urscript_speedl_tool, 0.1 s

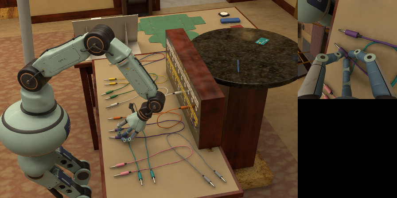R -164 1071 1206, -63 78 3, 78 63 -5, 13, tips 0 -16 146, 13 4 145, -14 4 145. Base. Camera 1085, -2 58 81, 100 4 0

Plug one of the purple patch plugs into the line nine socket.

speedl(in_tool([0.001, 0.003, 0.004, 0.04, -0.02, 0.02]), a=5)
rq_move(225)
set_thumb([0.000, 0.000, 0.000])
set_index([0.000, 0.000, 0.000])
set_middle([0.001, 0.020, 0.006])
set_base([0.000, 0.000, 0.00])
